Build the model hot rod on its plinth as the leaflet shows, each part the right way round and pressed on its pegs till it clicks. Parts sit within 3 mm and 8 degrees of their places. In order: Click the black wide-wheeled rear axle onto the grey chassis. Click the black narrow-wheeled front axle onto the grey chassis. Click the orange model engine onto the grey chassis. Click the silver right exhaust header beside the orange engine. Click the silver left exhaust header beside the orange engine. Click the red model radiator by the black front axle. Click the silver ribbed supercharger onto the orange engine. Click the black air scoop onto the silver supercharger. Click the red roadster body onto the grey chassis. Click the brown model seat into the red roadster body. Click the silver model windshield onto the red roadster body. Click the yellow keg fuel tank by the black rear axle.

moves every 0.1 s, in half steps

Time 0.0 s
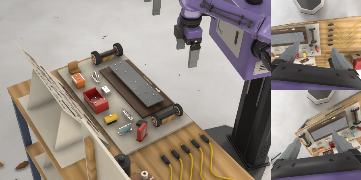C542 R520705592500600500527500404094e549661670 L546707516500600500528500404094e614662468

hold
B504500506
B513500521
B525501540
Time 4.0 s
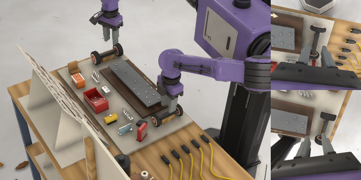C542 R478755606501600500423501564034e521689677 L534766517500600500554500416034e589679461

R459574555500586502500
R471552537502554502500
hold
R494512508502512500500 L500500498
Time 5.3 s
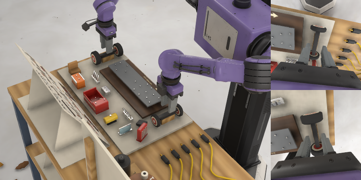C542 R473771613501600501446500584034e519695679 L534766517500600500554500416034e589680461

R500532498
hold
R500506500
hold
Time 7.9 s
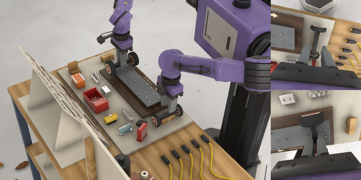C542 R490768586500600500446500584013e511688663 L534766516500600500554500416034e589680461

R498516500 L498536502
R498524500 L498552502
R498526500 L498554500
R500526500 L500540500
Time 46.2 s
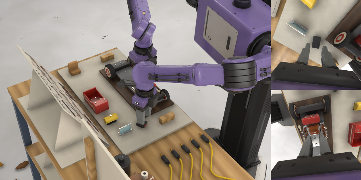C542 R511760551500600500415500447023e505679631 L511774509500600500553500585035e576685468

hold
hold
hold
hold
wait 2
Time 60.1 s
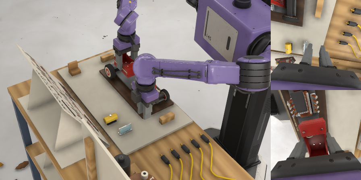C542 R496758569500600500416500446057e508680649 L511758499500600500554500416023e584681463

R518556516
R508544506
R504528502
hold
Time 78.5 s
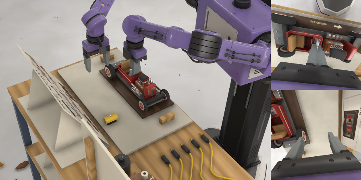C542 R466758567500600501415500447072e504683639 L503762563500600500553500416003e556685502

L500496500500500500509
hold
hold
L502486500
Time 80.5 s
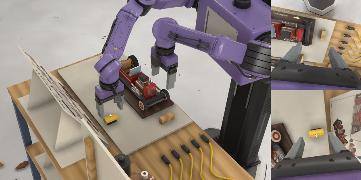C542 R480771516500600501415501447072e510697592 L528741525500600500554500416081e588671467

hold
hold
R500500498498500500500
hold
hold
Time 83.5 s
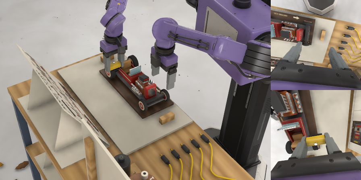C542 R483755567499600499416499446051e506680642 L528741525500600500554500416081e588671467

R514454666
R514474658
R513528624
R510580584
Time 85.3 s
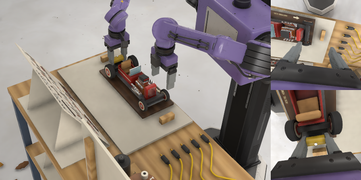C542 R485770593500600500416500446051e513689667 L528741525500600500554500416081e588671467

R502526500
R502524500
R500524500
hold
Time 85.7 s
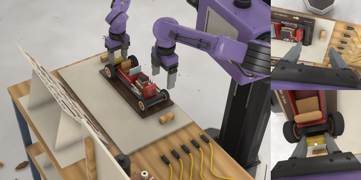C542 R485772592499600500416499446051e512689667 L529740525500600500554500416081e588671467

hold
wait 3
R500510500
R500500500
R500496500
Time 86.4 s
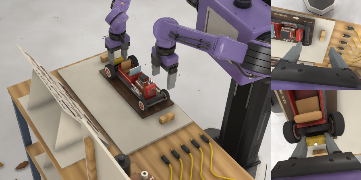C542 R485772592500600500416500446051e512689667 L528741525500600500554500416081e588671467

hold
hold
hold
hold
R500496500500500500510
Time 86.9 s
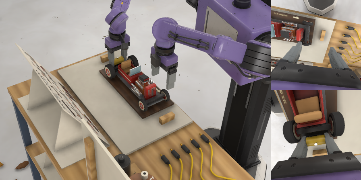C542 R485772592500600500416500446051e512689667 L528741525500600500554500416081e588671467

R500496500500500500509
R500496500
R500480500
R500456502
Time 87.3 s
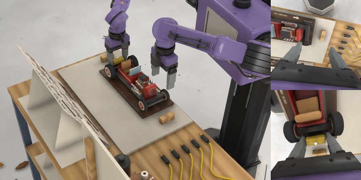C542 R485771592500600500416500446060e512689667 L528741525500600500554500416081e588671467

R500418504
R502390510500500500520
R501374522
R501376534
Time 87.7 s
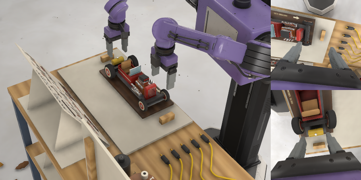C542 R485758594500600500415499447060e516685670 L528741525500600500554500416081e588671467

R501398540
R499426538
R499456526
R500478514
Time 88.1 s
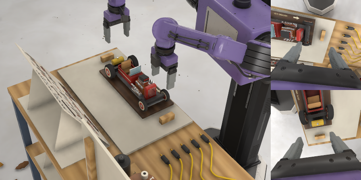C542 R485744599500600499416499447080e521683675 L528741525500600500554500416081e588671467

hold
hold
hold
hold
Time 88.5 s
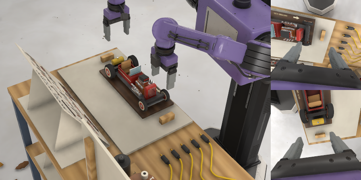C542 R485743600500600500416500446080e522683675 L528741525500600500554500416081e588671467

hold
hold
hold
hold
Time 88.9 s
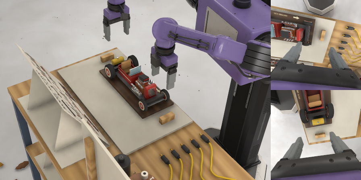C542 R485743600500600500416500446080e521683675 L528741525500600500554500416081e588671467

hold
hold
hold
hold
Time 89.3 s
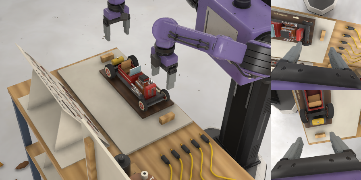C542 R485743600500600500416500446080e521683675 L528741525500600500554500416081e588671467

done
